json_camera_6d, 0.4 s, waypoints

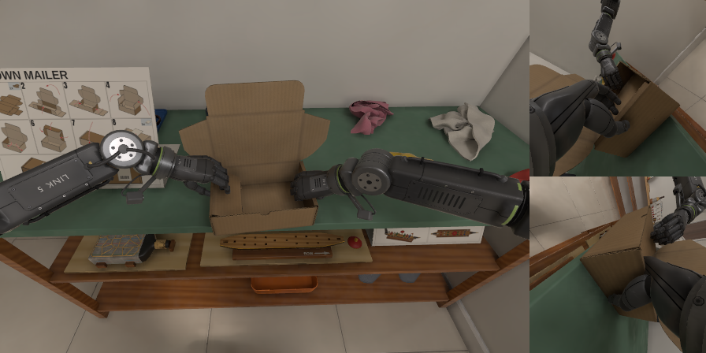R 100 51 611, -5 25 97, -100 4 -7, 4, tips 11 28 104, 17 45 103, 4 46 105, -10 49 101, -23 49 91. L -115 34 550, 28 52 81, -96 21 19, 26, tips 13 -24 104, 17 -69 105, 4 -55 105, -10 -59 102, -23 -61 91. Base. Head -2 45. Camera 489, 0 -70 -71
{"right": {"position": [0.100, 0.051, 0.611], "rotation": [0.055, 0.967, -0.249, -0.997, 0.039, -0.066], "gripper": 0.004, "thumb": [0.011, 0.028, 0.104], "index": [0.017, 0.045, 0.103], "middle": [0.004, 0.046, 0.105], "ring": [-0.010, 0.049, 0.101], "little": [-0.023, 0.049, 0.091]}, "left": {"position": [-0.115, 0.034, 0.550], "rotation": [0.070, 0.829, -0.555, -0.959, 0.210, 0.192], "gripper": 0.026, "thumb": [0.013, -0.024, 0.104], "index": [0.017, -0.069, 0.105], "middle": [0.004, -0.055, 0.105], "ring": [-0.010, -0.059, 0.102], "little": [-0.023, -0.061, 0.091]}, "base": [0.000, 0.000, 0.000], "head": [-0.029, 0.790]}

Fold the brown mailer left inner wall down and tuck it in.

{"right": {"position": [0.098, 0.054, 0.613], "rotation": [0.060, 0.966, -0.253, -0.996, 0.040, -0.084], "gripper": 0.000, "thumb": [0.016, 0.058, 0.090], "index": [0.017, 0.037, 0.099], "middle": [0.004, 0.038, 0.101], "ring": [-0.010, 0.048, 0.101], "little": [-0.023, 0.048, 0.091]}, "left": {"position": [-0.111, 0.042, 0.565], "rotation": [0.067, 0.872, -0.486, -0.987, 0.128, 0.093], "gripper": 0.017, "thumb": [0.012, -0.026, 0.104], "index": [0.017, -0.071, 0.105], "middle": [0.004, -0.056, 0.106], "ring": [-0.010, -0.059, 0.102], "little": [-0.023, -0.060, 0.091]}, "base": [0.000, 0.000, 0.000], "head": [-0.028, 0.790]}
